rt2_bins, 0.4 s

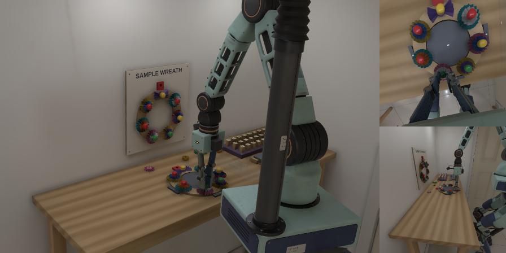R 377 93 827, -1 0 -100, 36 -93 0, 19. Base. Camera -780 593 1490, 88 -33 -35, -33 -94 5

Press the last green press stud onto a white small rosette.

0 128 128 129 128 128 128 201 128 128 128
